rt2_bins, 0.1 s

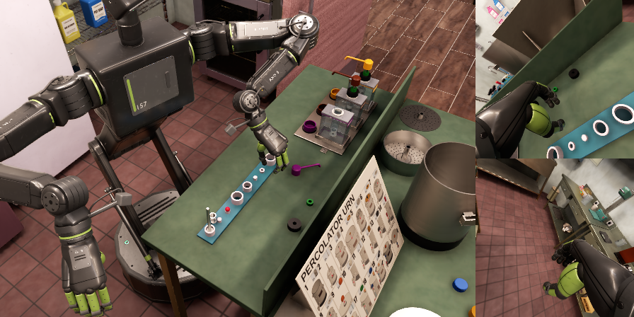R 541 -397 264, 1 0 -100, 93 -37 1, 50, tips 15 14 124, 21 79 125, 4 80 125, -12 80 122, -27 82 109. L 399 205 109, 1 2 -100, -97 -23 -2, 33, tips 15 -23 124, 24 -70 125, 6 -71 125, -10 -40 66, -22 -39 59. Base. Camera 1016 -423 1066, -54 43 -73, 63 78 -1

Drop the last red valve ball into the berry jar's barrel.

0 128 128 128 128 128 128 121 128 128 128 128 128 128 128 128 128 128 128 128 128 128 128 127 110 123 127 126 128 170 128 128 128 128 128 128 128 128 128 128 128 128 128 128 128 128 128 128
